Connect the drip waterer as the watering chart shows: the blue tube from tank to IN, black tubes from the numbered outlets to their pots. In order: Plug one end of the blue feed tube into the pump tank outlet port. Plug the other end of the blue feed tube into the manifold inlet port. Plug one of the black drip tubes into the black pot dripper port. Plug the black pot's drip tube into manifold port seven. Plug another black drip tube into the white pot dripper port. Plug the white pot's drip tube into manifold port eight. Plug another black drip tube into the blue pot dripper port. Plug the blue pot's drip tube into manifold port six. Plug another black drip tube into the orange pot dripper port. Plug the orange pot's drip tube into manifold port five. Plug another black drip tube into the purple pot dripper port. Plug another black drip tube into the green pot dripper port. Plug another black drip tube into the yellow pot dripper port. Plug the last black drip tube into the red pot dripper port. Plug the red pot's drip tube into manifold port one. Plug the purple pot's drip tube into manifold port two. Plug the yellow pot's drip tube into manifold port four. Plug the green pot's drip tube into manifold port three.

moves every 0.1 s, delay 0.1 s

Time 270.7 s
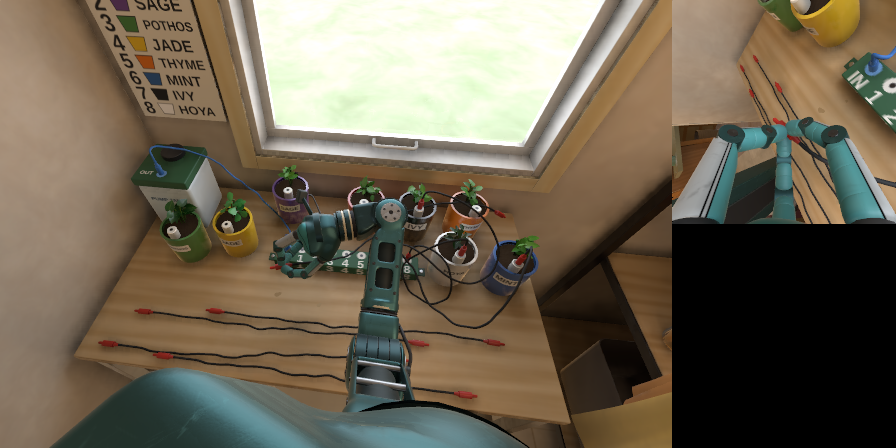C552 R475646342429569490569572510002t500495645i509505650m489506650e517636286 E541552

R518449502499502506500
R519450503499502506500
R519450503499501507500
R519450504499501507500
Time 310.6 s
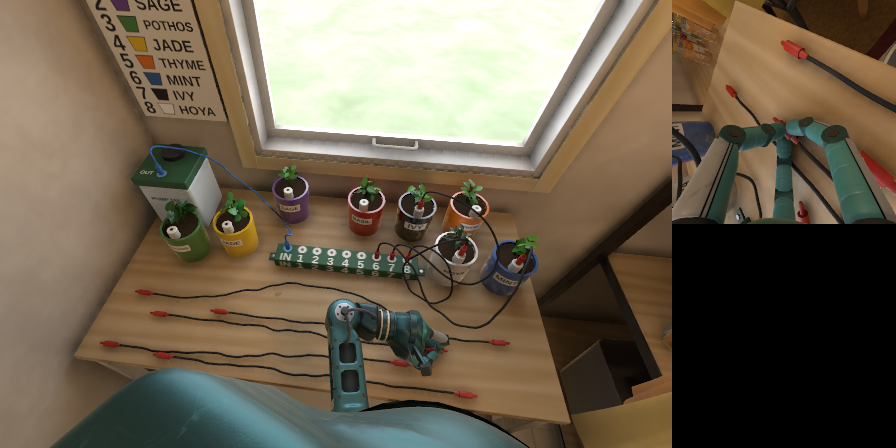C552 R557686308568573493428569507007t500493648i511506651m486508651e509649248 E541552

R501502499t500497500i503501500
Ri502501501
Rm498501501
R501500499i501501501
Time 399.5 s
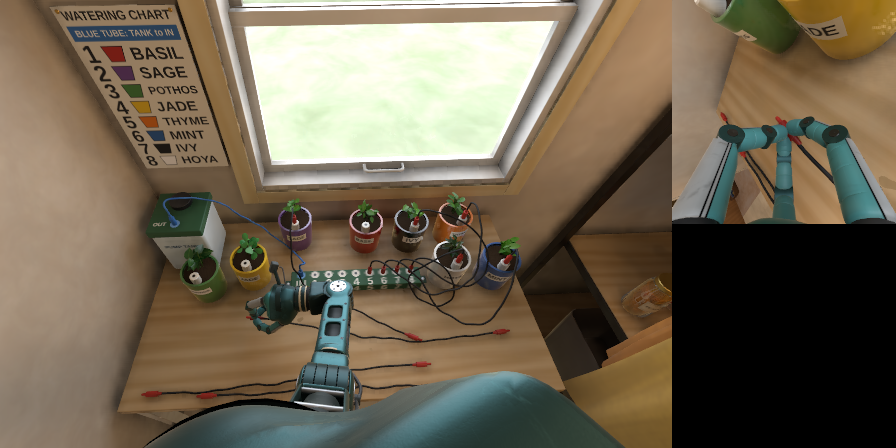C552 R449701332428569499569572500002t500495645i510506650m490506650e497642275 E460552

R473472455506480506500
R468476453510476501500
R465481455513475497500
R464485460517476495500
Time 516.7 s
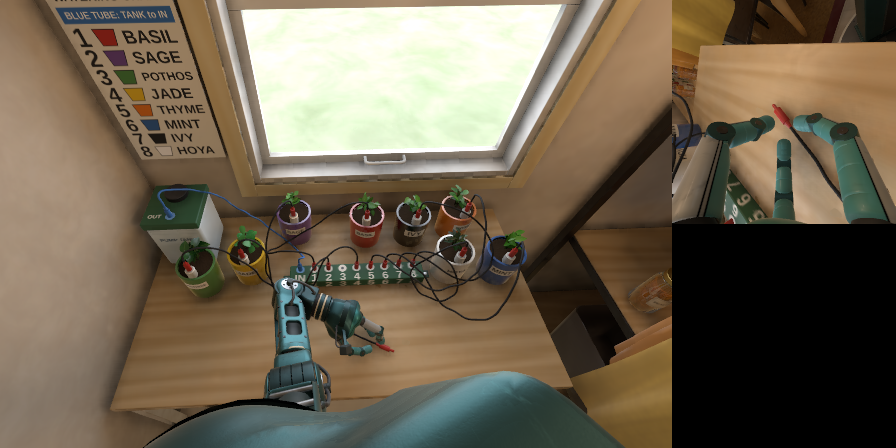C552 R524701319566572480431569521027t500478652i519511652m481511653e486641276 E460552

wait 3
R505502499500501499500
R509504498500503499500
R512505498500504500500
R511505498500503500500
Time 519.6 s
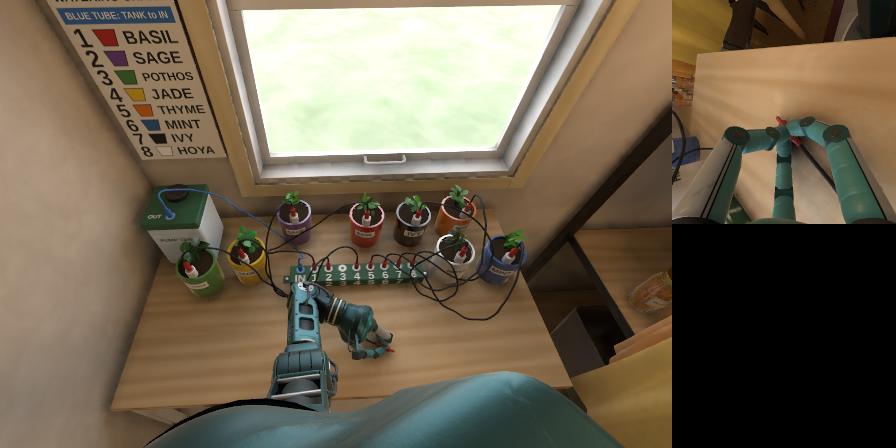C552 R532706317566572477433570525000t500499645i511506650m490506650e488639281 E460552

Rt500514490i465480467
hold
Rt500513491i464481467m536481467
Rt500498499
Rt500492500
Rt500490500
Rt500497501
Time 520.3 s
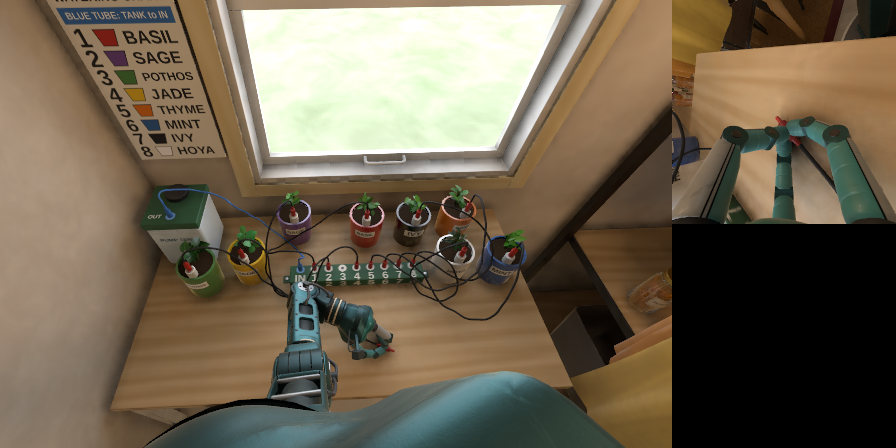C552 R532706317566572477433570525001t500497645i511506650m490506650e488639281 E460552

Rt500502501
Rt500504500
hold
hold
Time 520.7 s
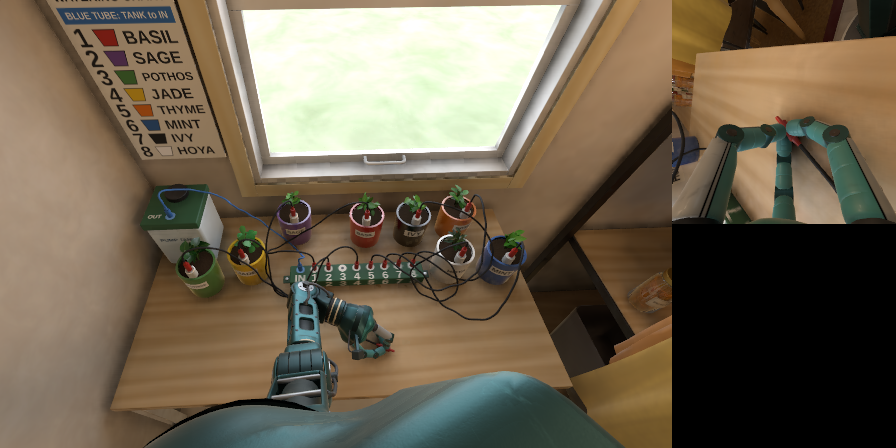C552 R532706317566572477433570525003t500495645i511506650m490505650e488639281 E460552

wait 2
R500498499
R499492500
R498484501
R497478503500498501500
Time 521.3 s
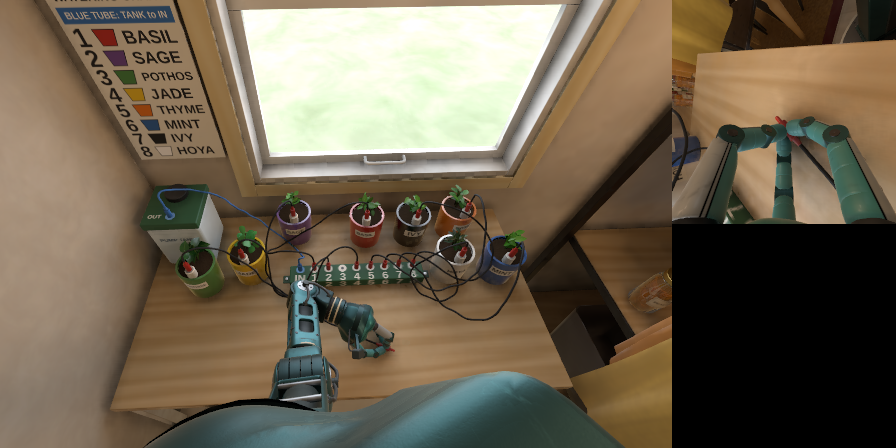C552 R531704317565572477432569525003t500495645i511506650m490505650e489640279 E460552

R498471507501493503500
R498466511502490505500
R498461515507490507500
R497460518513491508500
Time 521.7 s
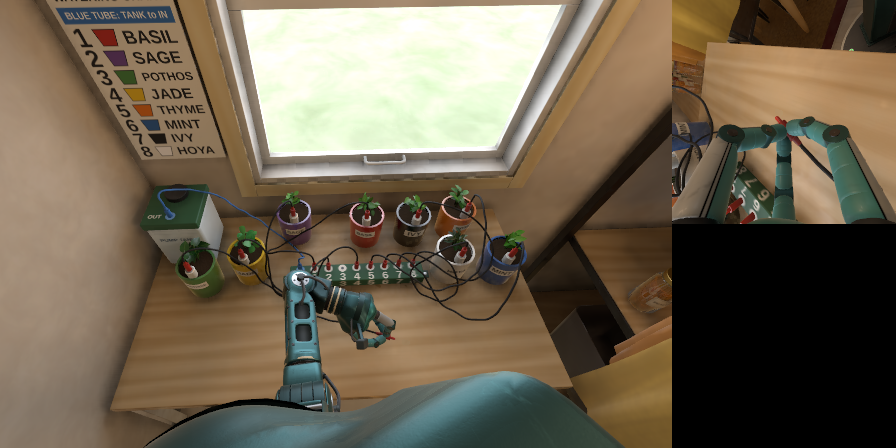C552 R530691321563576485426565519003t500495645i511506650m490506650e489644270 E460552

R495466519520495511500
R492475520525500514500
R491484520528504517500
R491490520528506518500
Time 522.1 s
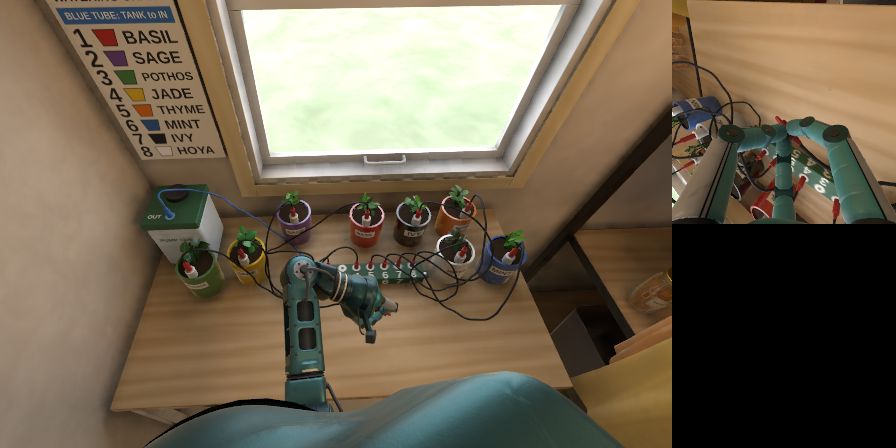C552 R527679330548587513415542532003t500495645i511506650m490506650e491646263 E460552

R490494519526508519500
R489496519525511520500
R489498519524512521500
R488499519522513522500
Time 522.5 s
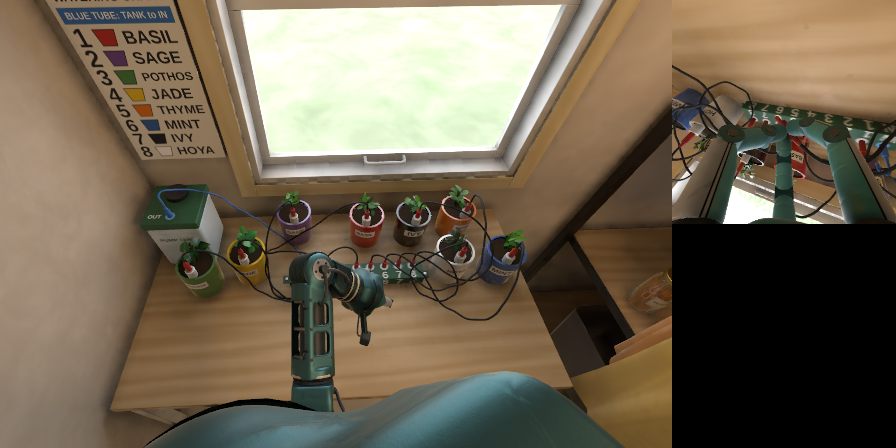C552 R522676338527587542415502553003t500495645i511506650m490506650e493647261 E460552

R487499519520514523500
R487500519518515523500
R486501519516516524500
R486503520514517525500
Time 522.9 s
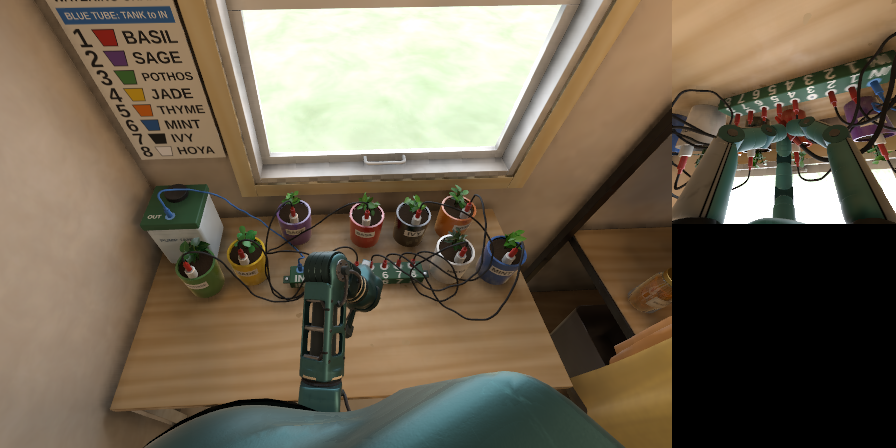C552 R516676347511578561434460563003t500495645i511506650m490506650e494647261 E460552

R485506521512517527500
R485510522510517527500
R486519522506517525500
R487527522502515522500
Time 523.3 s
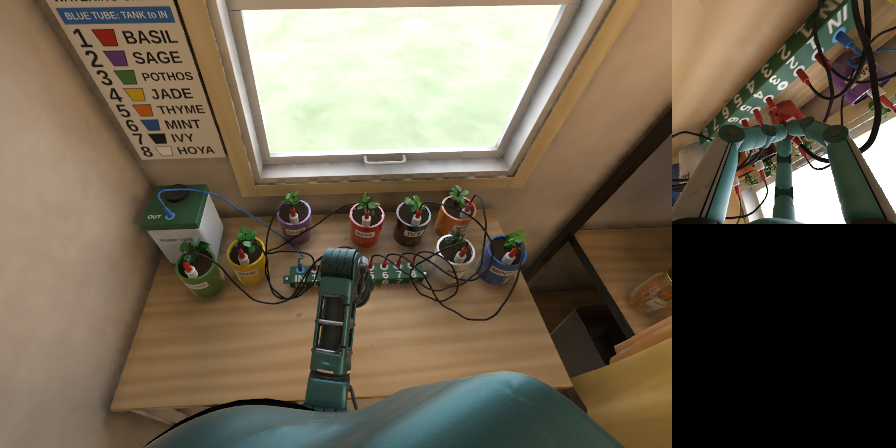C552 R510679356501569572472431566003t500495645i511506650m490506650e496646263 E460552

R491528521501510515500
R495524519500505508500
R497518516
R499511511
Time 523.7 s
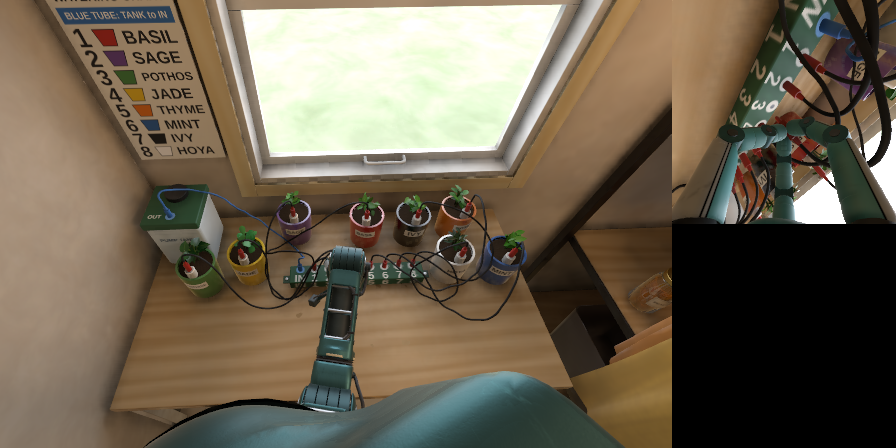C552 R507690365497568573494427568003t500495645i511506650m490506650e498644269 E460552

R500505505
R500501502
hold
hold
hold
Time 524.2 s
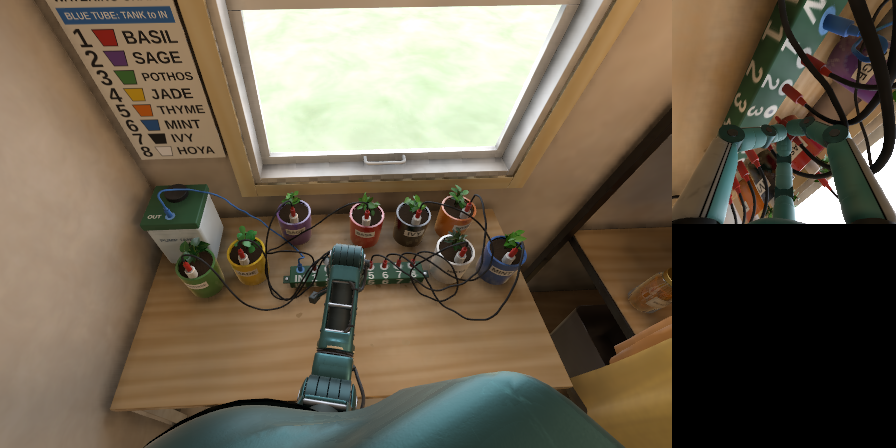C552 R506692367497568573494427568003t500495645i511506650m490506650e498643272 E460552

R500503499501500500500
R500506499503500500500
R500509499
R500509499
R500509499
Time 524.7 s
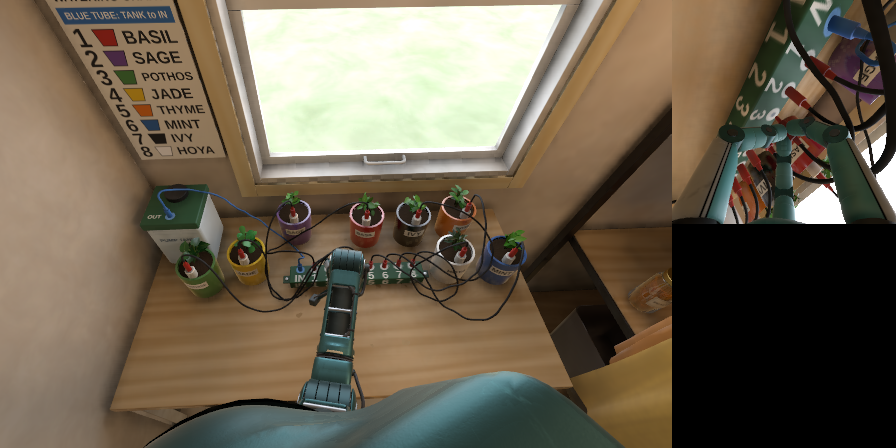C552 R506694367497566575494425566003t500495645i511506650m490506650e498644270 E460552

R500508500
hold
R500504499
hold
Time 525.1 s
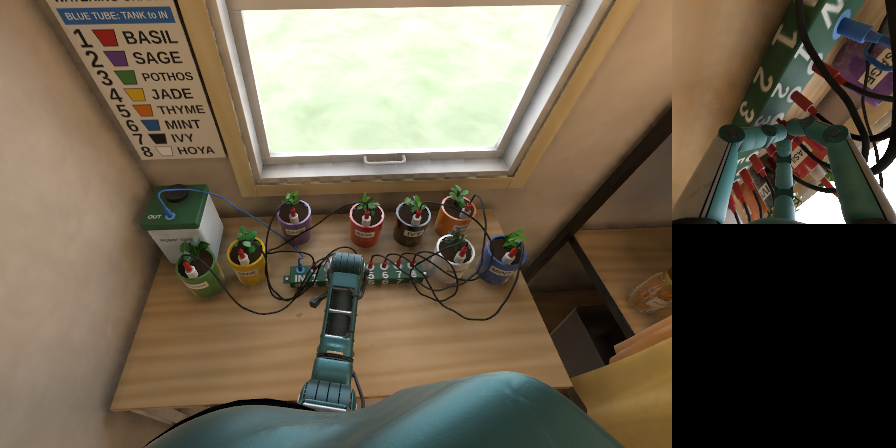C552 R506696368497566575494425565003t500495645i510506650m490506650e498644271 E460552

hold
R499508499
R499512499
R500514499
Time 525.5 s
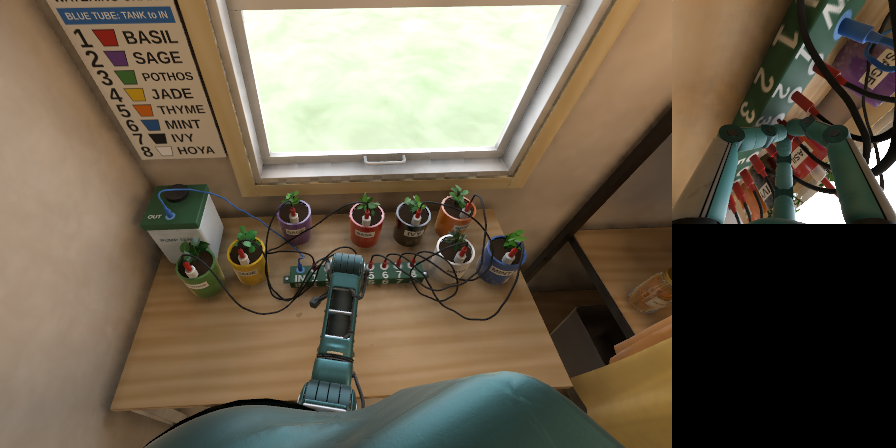C552 R506697368497565576494424565003t500495645i511506650m490506650e498644270 E460552

R500515498
hold
hold
R499508499i472484477m528484477
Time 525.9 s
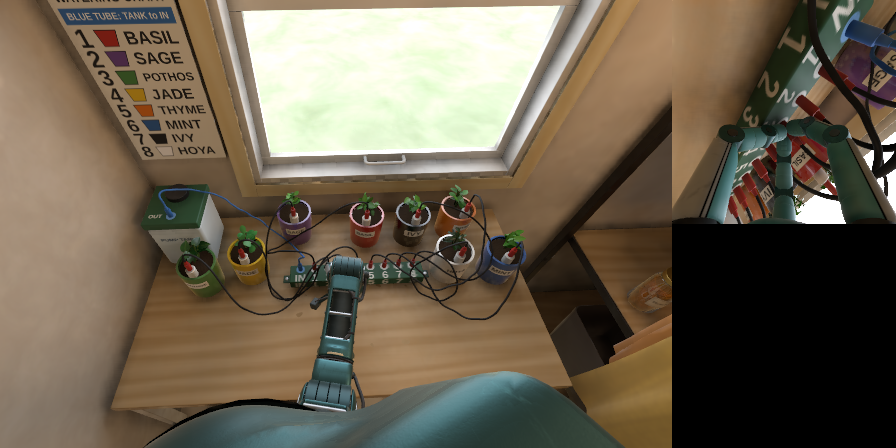C552 R507699368497564576494424564003t500495645i511506650m490506650e498644271 E460552

R499507499i489494494m511494494
R499504499t500499500i500500501m500500501
R499503499t500498500i501501500m499500500
R500502500i501501500m499501500
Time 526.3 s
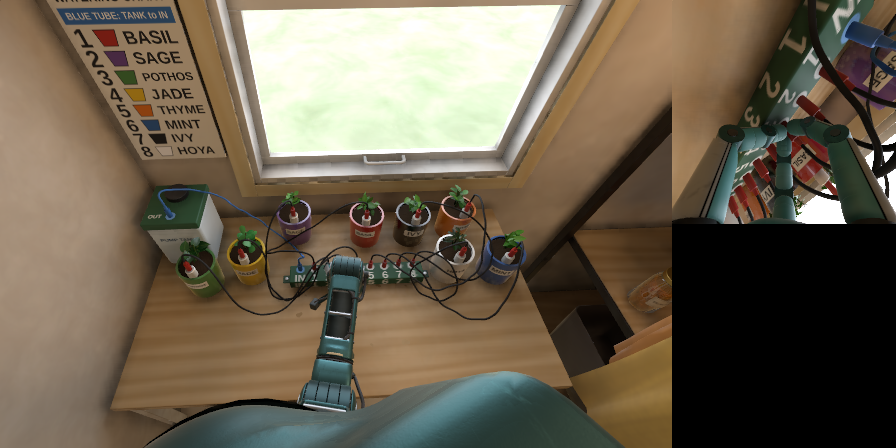C552 R506699367497566575494425565005t500494645i512507651m489506651e498644270 E460552

Rt500497500i502501499m499501499
R500499497t500495501i502501499m498501499
R500496492t500495502i502501500m498501500
R500492487t500496502i502501500m497502500
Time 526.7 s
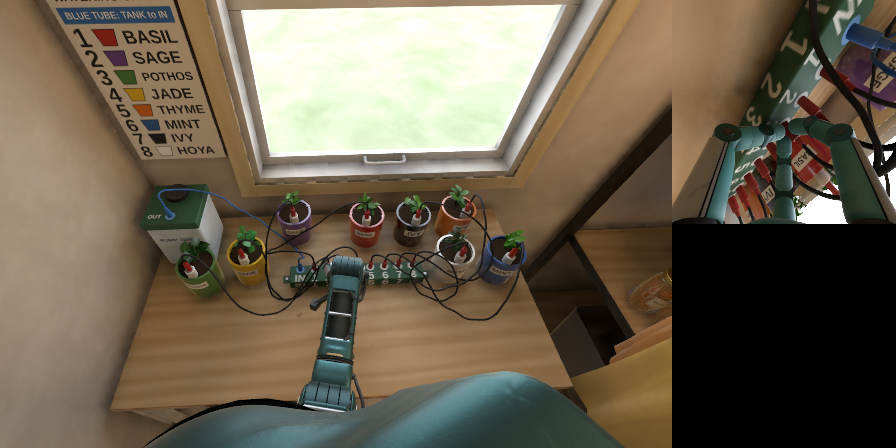C552 R506699366497566575494425566010t500491645i514508650m487507650e498644270 E460552

R500488483t500495503i503502501m496502501
R501483479t500493504i503502502m496503502
R502477476t500492504i503502502m496502502
R504470472501499499500t500493504i503502502
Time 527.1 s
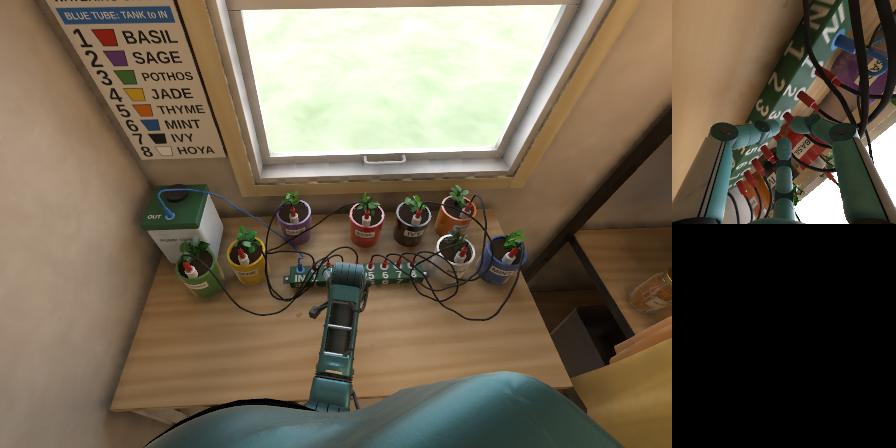C552 R507692358497566575494425566020t500484649i517510651m483510651e497646263 E460552

R509463467502498499500m498501501
R519456468505496497500
R528451473508494494500t500499500
R532448480511491492500t500499500
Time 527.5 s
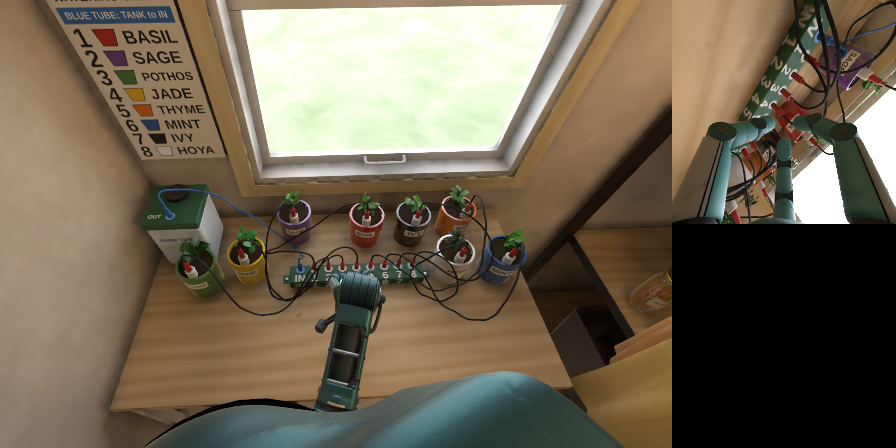C552 R512676346496563578489422562027t500479652i519511652m481511652e496648253 E460552

R530447486515488492500
R521450494519485494500
R510455500522484498500
R494466500524485504500
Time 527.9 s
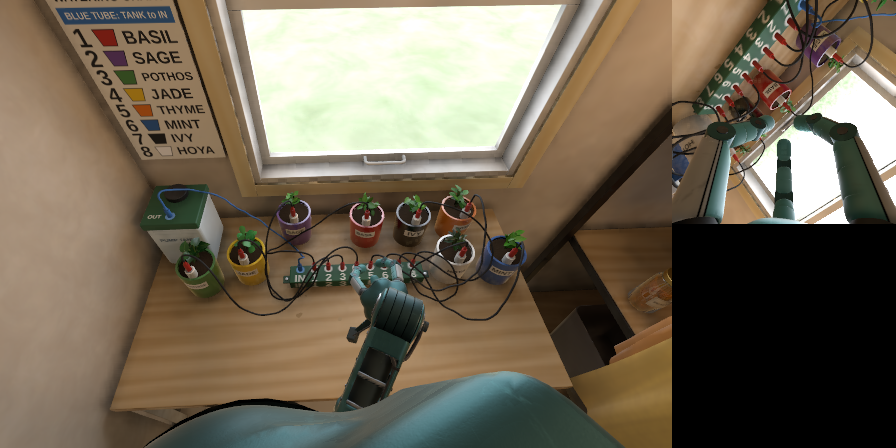C552 R522654341485544588472412539028t500478652i519511652m481511653e498649249 E460552

R481476496524487510500
R471487489521492516500
R467494483516496519500
R470498477509499517500
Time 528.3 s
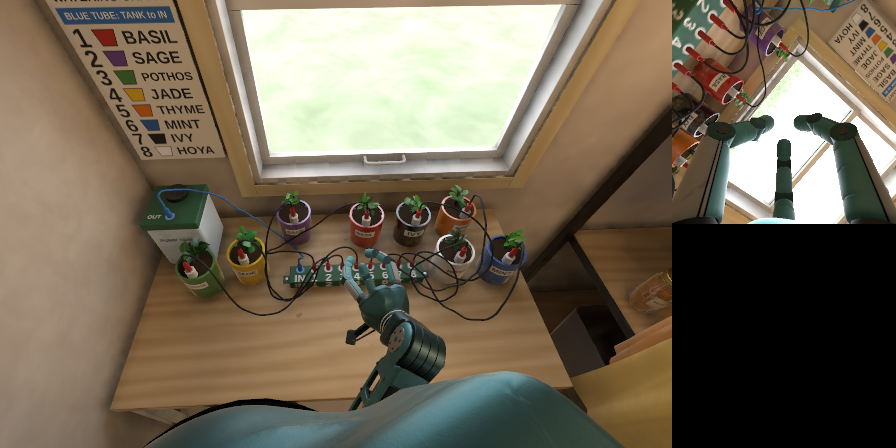C552 R513644338467511594484401506028t500478652i519511652m481511653e493649241 E460552

R477499476504501513500
R487498479
R495497485501500503500
R498498492
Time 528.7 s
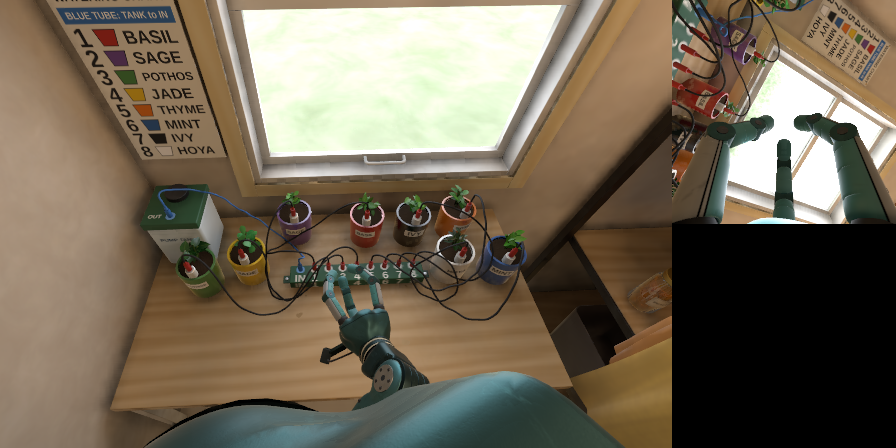C552 R505643329467501594499400500028t500478652i519511652m481511653e483648229 E460552

hold
hold
hold
hold
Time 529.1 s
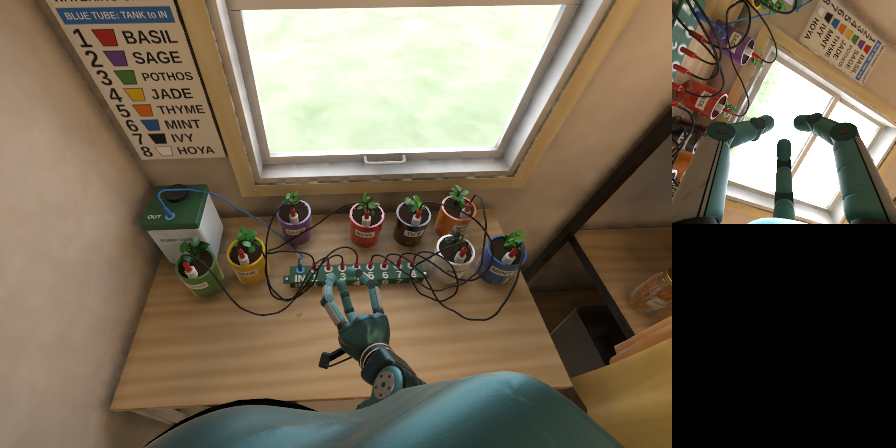C552 R505643328466500594500400500028t500478652i519511652m481511653e482647228 E460552

hold
hold
hold
hold
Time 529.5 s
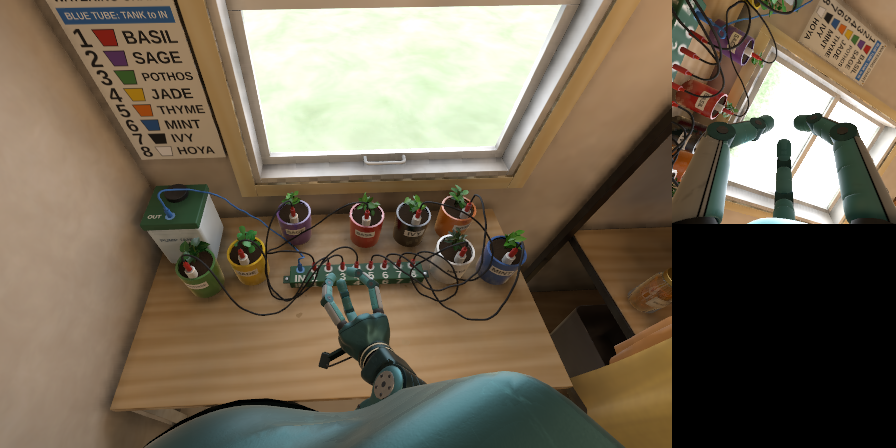C552 R505643328466500594500400500028t500478652i519511652m481511653e482647228 E460552

done
